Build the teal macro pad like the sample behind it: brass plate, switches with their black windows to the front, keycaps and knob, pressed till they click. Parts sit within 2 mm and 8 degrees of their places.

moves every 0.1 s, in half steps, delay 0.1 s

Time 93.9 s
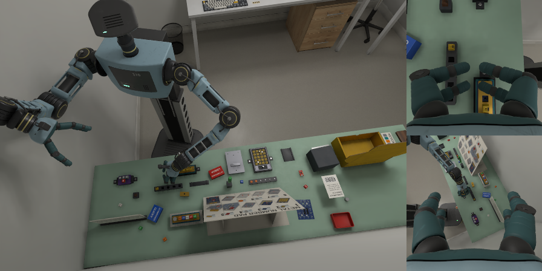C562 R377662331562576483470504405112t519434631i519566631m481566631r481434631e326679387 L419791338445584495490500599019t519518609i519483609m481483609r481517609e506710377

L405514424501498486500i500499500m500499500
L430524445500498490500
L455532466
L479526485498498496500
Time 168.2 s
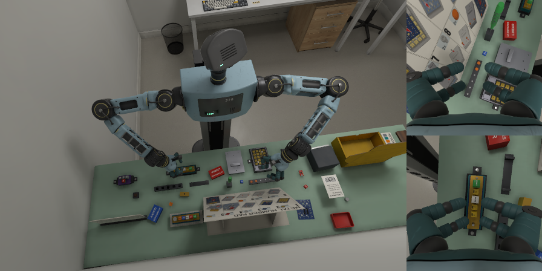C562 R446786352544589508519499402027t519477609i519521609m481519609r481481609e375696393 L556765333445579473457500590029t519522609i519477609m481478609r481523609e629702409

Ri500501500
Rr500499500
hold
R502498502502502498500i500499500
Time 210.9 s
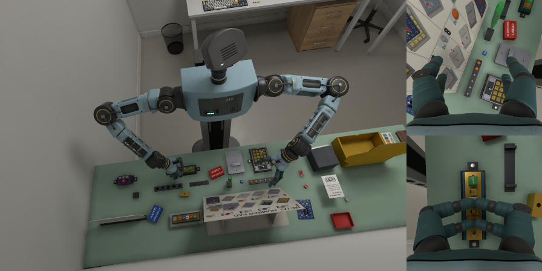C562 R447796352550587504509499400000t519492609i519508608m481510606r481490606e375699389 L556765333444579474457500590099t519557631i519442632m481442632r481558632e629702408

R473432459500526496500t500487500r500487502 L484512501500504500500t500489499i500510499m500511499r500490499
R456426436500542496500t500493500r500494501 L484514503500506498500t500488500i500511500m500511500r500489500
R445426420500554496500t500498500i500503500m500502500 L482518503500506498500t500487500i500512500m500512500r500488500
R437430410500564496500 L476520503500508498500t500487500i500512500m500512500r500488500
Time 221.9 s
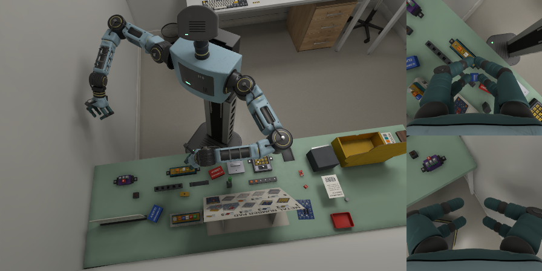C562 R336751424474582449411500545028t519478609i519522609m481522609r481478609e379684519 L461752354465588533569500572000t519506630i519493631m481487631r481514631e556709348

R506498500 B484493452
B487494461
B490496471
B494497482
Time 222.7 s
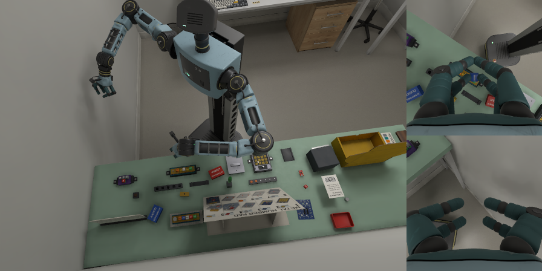C562 R335751451467582453417499556028t519478609i519522609m481522609r481478609e390684541 L449753365470588538578500562000t519506630i519493631m481487631r481514631e542709348

hold
hold
hold
hold
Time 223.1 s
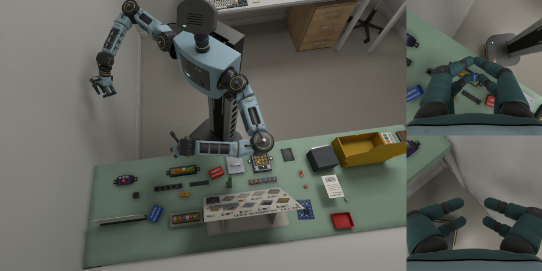C562 R335751452467582453417499556028t519478609i519522609m481522609r481478609e390684541 L449752365470588537578500562000t519506630i519493631m481487631r481514631e543709348

hold
hold
L502500502502496498500
L502504500504488492500
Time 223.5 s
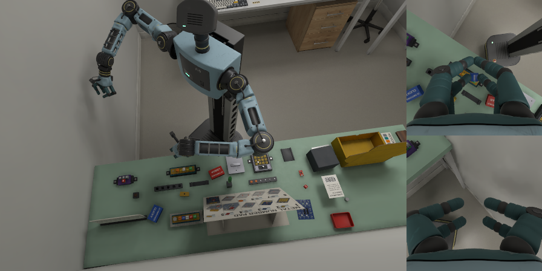C562 R335751452467582453417499556028t519478609i519522609m481522609r481478609e390684541 L449753365470588538578499563000t519506630i519493631m481487631r481514631e542709348

L500508500507478486500
L498512498511468480500
L496516498513458472500
L496520500515448467500
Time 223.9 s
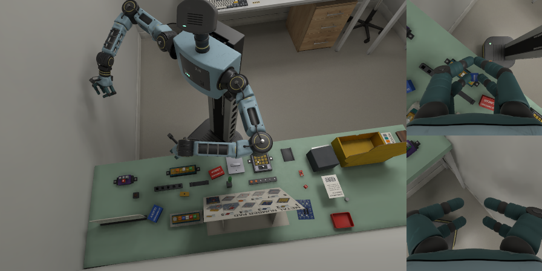C562 R335751452467582453417499556028t519478609i519522609m481522609r481478609e390684541 L449754365473589538567489573000t519506630i519493631m481487631r481514631e540709347

L494526500518438459500
L494530500518428453500
L494532498518418447500
L494534498516408443500e456500494
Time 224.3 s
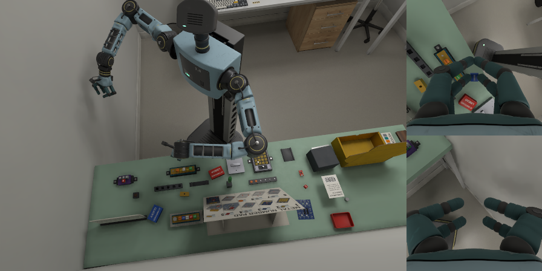C562 R335751452467582453418499557028t519478609i519522609m481522609r481478609e390684541 L448760364483591539523466591000t519506630i519493631m481487631r481514631e535711346

L496536498512400436500
L496538496509394432500
L496538496505388430500
L496538496499384428500
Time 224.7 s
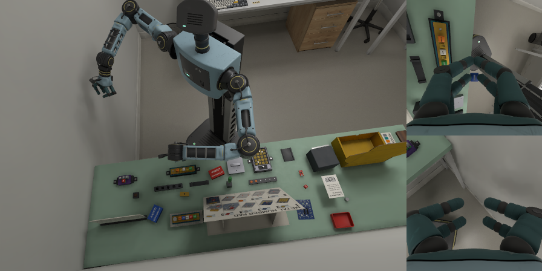C562 R335751452467582453418499557028t519478609i519522609m481522609r481478609e390684541 L447765364494593537464463585000t519506630i519493631m481487631r481514631e527711346

L496538496493380426500
L498538494485376425500e440494502
L500534492479374427500
L500530490471374429500
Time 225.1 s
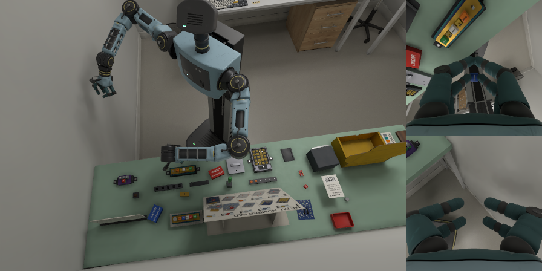C562 R335751452467582453418499557028t519478609i519522609m481522609r481478609e390684541 L447772362511594532405500532000t519506630i519493631m481487631r481514631e518711346

L502528488465374431500
L503524486458376434500
L503520484454380440500
L503516484450384446500e448490512
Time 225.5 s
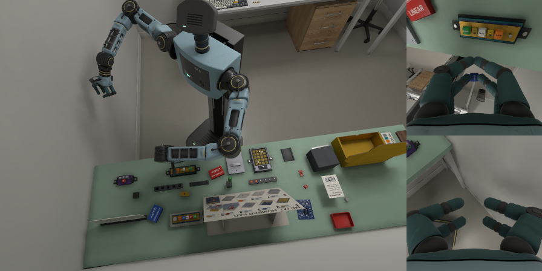C562 R335751452467582453418499557028t519478609i519522609m481522609r481478609e390684541 L447776360525594525410532470000t519506630i519493631m481487631r481514631e509711348

L503512482446390452500e450486512
L503508482446398456500
L503506482445406462500
L501504482447414468500
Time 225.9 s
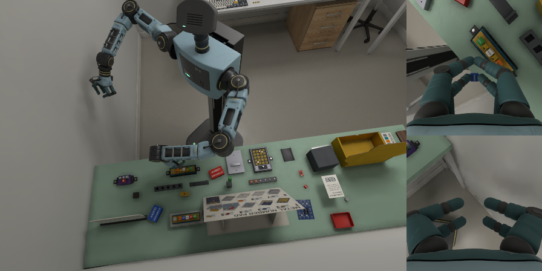C562 R335751452467582453418499557028t519478609i519522609m481522609r481478609e390684541 L447778357537591516454533418000t519506630i519493631m481487631r481514631e501709349

L503502484449424472500
L503500486455434478500
L502496488461444483500
L502496490466456487500
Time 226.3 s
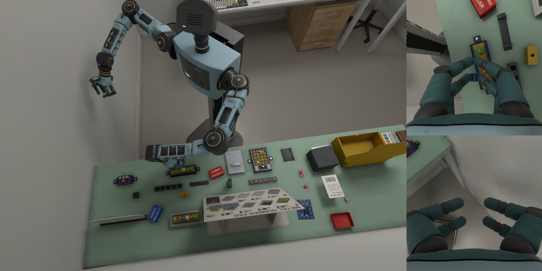C562 R335751452467582453418499557028t519478609i519522609m481522609r481478609e391684541 L447778354546589508497511401000t519506630i519493631m481487631r481514631e496708351

L502496492474466491500
L502498494482478493500e484492507
L502498498490488498500
hold
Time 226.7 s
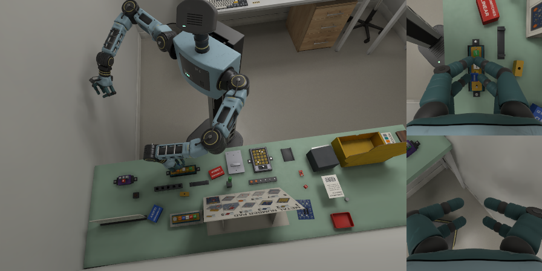C562 R335751452467582453417499556028t519478609i519522609m481522609r481478609e390684541 L447778353548587505510501400000t519506630i519493631m481487631r481514631e494707352

L502500500498498500500
hold
hold
hold
L506516498
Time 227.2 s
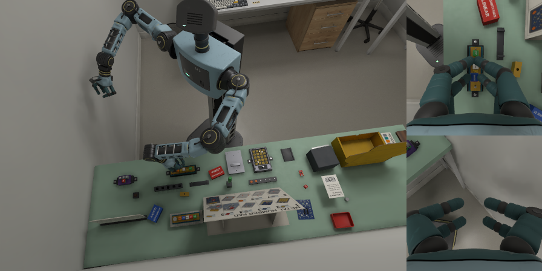C562 R335751452467582453417499556028t519478609i519522609m481522609r481478609e390684541 L447778353548587505511500401000t519506630i519493631m481487631r481514631e494707352

L508534498
L508550496
L508552496
L506548496
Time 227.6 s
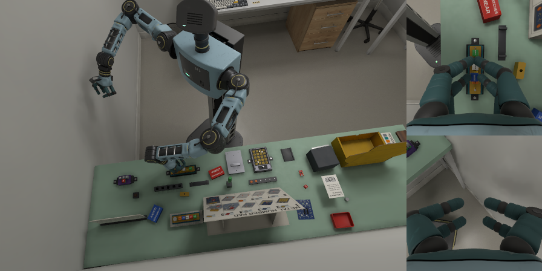C562 R335751452467582453417499556028t519478609i519522609m481522609r481478609e390684541 L448785353549587505511500401000t519506630i519493631m481487631r481514631e493710353

L506538498
L506524498500498502500
hold
hold
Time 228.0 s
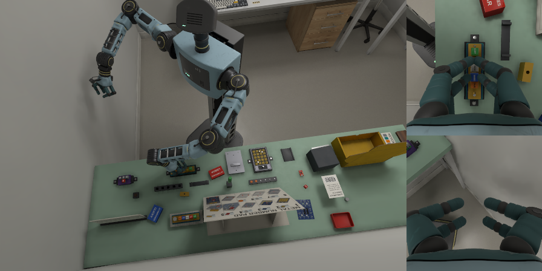C562 R335751452467582453417499556028t519478609i519522609m481522609r481478609e390684541 L448789352548587506511500401000t519506630i519493631m481487631r481514631e493713354

hold
hold
L502504500
L502508500
L502510500
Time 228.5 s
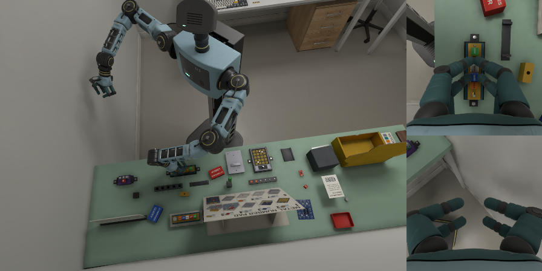C562 R335751452467582453417499556028t519478609i519522609m481522609r481478609e390684541 L448790352548588506512500401000t519506630i519493631m481487631r481514631e493713354

L502508500
L502510500
L502510500
L502508500
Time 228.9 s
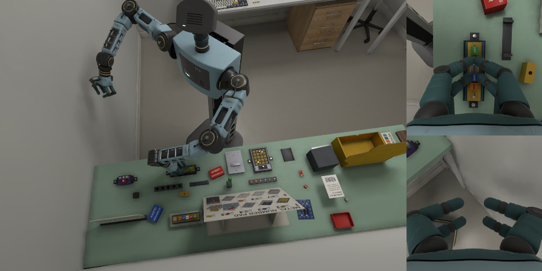C562 R335751452467582453417499556028t519478609i519522609m481522609r481478609e390684541 L448792352548588506512500401000t519506630i519493631m481487631r481514631e492714355

hold
hold
hold
L504502500
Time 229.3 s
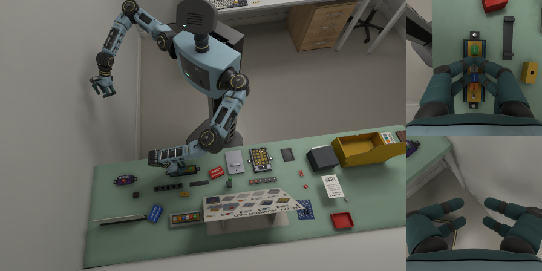C562 R335751452467582453417499556028t519478609i519522609m481522609r481478609e390684541 L448792352548588506511500401000t519506630i519493631m481487631r481514631e492714355

Lt500502500i500500499m500503499r500497498
L504498500t500509500i500493500m500498499r500502499
L504492500t500512501i500489501m500494500r500505500
L504486500t500511501i500489501m500494500r500505500
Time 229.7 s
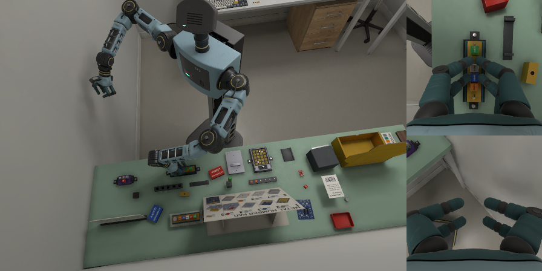C562 R335751452467582453417499556028t519478609i519522609m481522609r481478609e390684541 L448792352548588506512500401014t519515631i519486631m481484631r481517631e492714355

L504482500
hold
hold
hold
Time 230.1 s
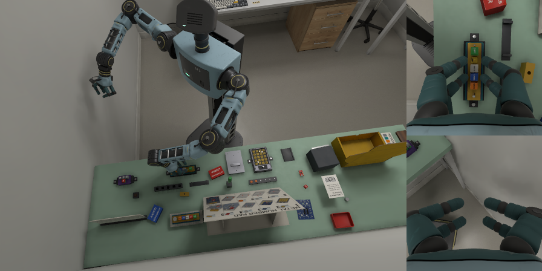C562 R335751452467582453417499556028t519478609i519522609m481522609r481478609e390684541 L448790352548588506511500401023t519520631i519481631m481480631r481520631e493713354

hold
Lt500494500i500506500m500505500r500495500
hold
Lt500494500m500505500
Lt500494500i500506500m500505500r500495500
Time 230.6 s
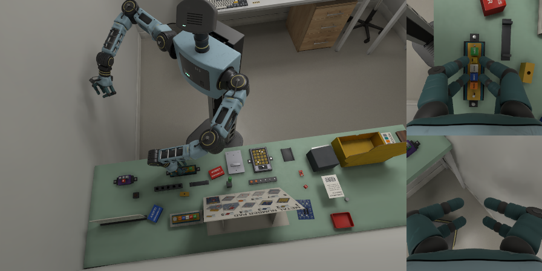C562 R335751452467582453417499556028t519478609i519522609m481522609r481478609e390684541 L448790352548588506512500401011t519513631i519486631m481485631r481515631e493713354

Lt500494500i500506500m500505500r500495500
Lt500494500i500506500m500505500r500495500
Lt500494500i500506500m500505500r500495500
Li500505500m500505500r500495500
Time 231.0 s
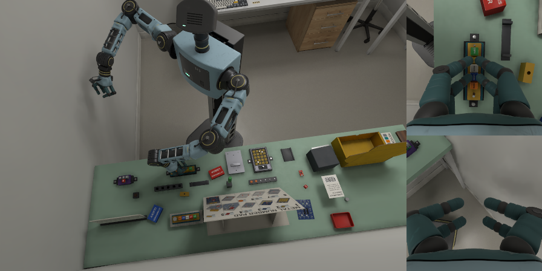C562 R335751452467582453417499556028t519478609i519522609m481522609r481478609e390684541 L448790352548588506512500401000t519507632i519492631m481490631r481510631e493713354

Lm500505500r500495500
L504502500t500497499i500503499m500501500r500499500
L504506500t500495498i500508497m500505498r500495498
L504510500i500507497r500496498
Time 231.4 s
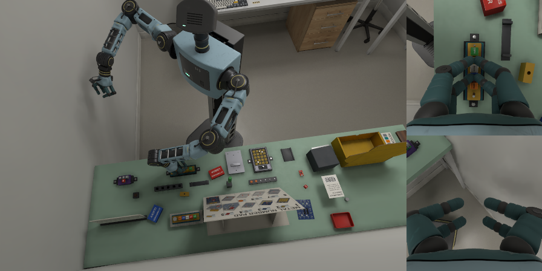C562 R335751452467582453417499556028t519478609i519522609m481522609r481478609e390684541 L448791352548588506512500401000t519505632i519493632m481493631r481507631e493713354

L504512500t500494498i500508497r500495498
L504514500
L506516500r500495498
L506520500t500495498i500507497
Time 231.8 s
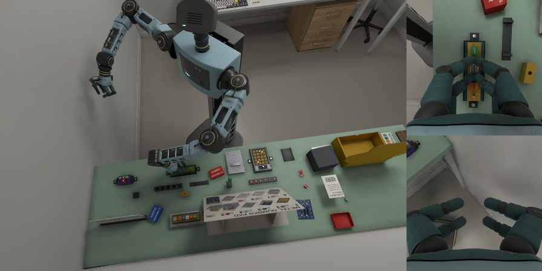C562 R335751452467582453417499556028t519478609i519522609m481522609r481478609e390684541 L448791352548588505512500401000t519505632i519493632m481493631r481508631e493713355

L508524500
L508528500t500496497
L508530500
L510534500i500506497
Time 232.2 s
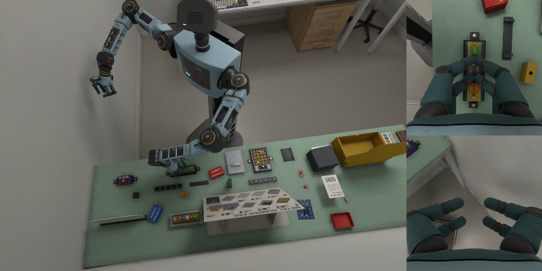C562 R335751452467582453417499556028t519478609i519522609m481522609r481478609e390684541 L448792352547588505512500401000t519505631i519493632m481493630r481508630e493714355

L510536500t500496498
L500502496502500498500
L502502496t500497498
L498504494500500500500i500505497
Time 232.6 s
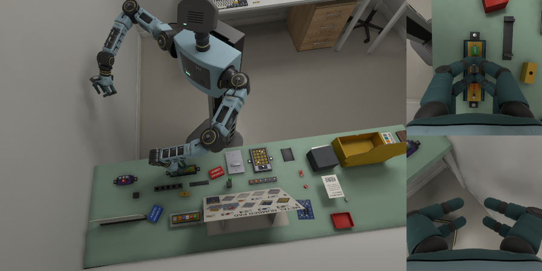C562 R335751452467582453417499556028t519478609i519522609m481522609r481478609e390684541 L448792352546588505511500401000t519505631i519493632m481492631r481508630e493714354

hold
hold
hold
L502488498t500498499i500503498m500505498r500497498
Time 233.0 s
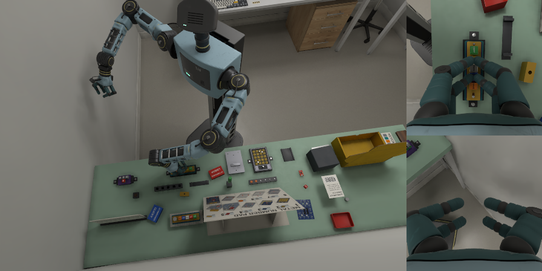C562 R335751452467582453417499556028t519478609i519522609m481522609r481478609e390684541 L448792352546589505511500401000t519506631i519493631m481492631r481507631e493714354

L510472498t500505500i500496499m500499499r500503499
R502500498 L544462500500504498500t500515501i500487501m500491500r500511501
L584462505500508498500t500518500i500483500m500486500r500515501
L622474507500512498500t500513500i500487501
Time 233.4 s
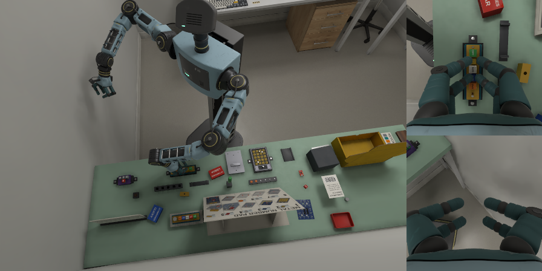C562 R334752452467582453417499556028t519478609i519522609m481522609r481478609e390684541 L455787352547588503509499400024t519521631i519481631m481483631r481517631e499710351

L642486509500512498500i500493500m500493500
L650496508502514498500t500501500i500498500
L650500510502514496500
L650502510502516496500t500499500
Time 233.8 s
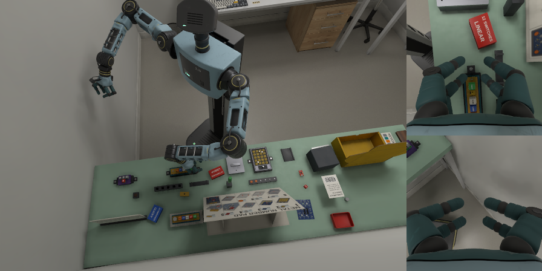C562 R335751452467582453417499556028t519478609i519522609m481522609r481478609e390684541 L476785353547588500502499400031t519524631i519477631m481479631r481521631e520707345

L652502510500514494500i500501500
L652502510500512494500t500499500
L652502512500510494500
L652504510500508494500t500499500i500501500
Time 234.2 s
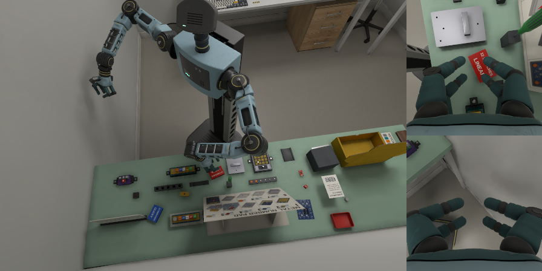C562 R335751452467582453417499556028t519478609i519522609m481522609r481478609e390684541 L500786354549587496494499400029t519523631i519478631m481478631r481521631e541705347

L650504508
L650504502500502494500
L648502495500502494500
L649502483500500492500
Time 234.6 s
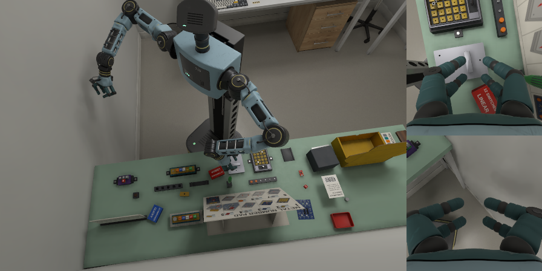C562 R335751452467582453417499556028t519478609i519522609m481522609r481478609e390684541 L527787354551586495492499400028t519522631i519478631m481478631r481521631e563702356

L645502473500500492500
L644502461498500492500
L642502453498502492500e573478585
L640502447e559480578
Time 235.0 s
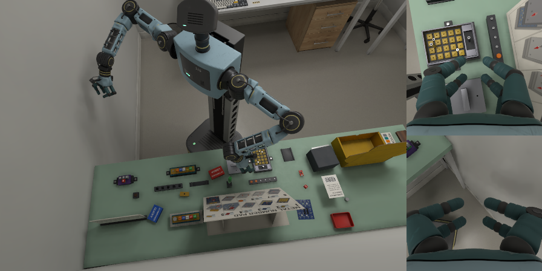C562 R335751452467582453417499556028t519478609i519522609m481522609r481478609e390684541 L547787349553584495492499400028t519522631i519478631m481478631r481521631e578698370

L638502445498504494500e549482570
L638502443498510494500e544484568
L640502445498522494500
L640500447496536494500
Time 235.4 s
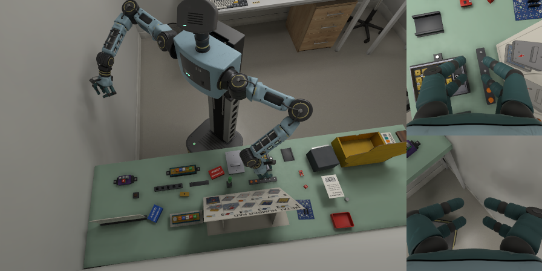C562 R335751451467582453417499556028t519478609i519522609m481522609r481478609e390684541 L572788339555583491485500401028t519522631i519478631m481478631r481521631e586695381

L642500449496548494500
L642500449496558494500
L642500449496564496500e518466559
L642504451494568496500e514470553
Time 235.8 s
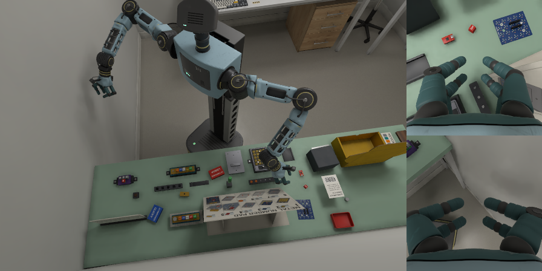C562 R335751452467582453417499556028t519478609i519522609m481522609r481478609e390684541 L592788331553581476460499408027t519522631i519478631m481478631r481521631e590689391

L640510453494570496500e509482536
L628526459494566496500e503496514
L605540466496558498500e502518500
L573552477498544498500
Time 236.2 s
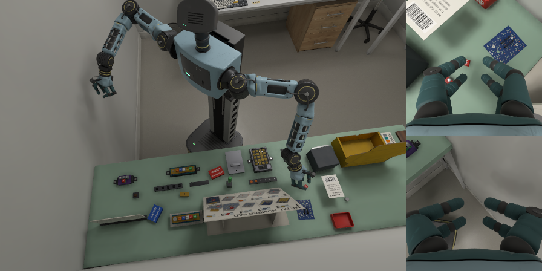C562 R335751452467582453417499556028t519478609i519522609m481522609r481478609e390684541 L614793323541580455428498431027t519522631i519478631m481478631r481521631e591688395

L543554486498528500500
L518538493498516500500
hold
hold
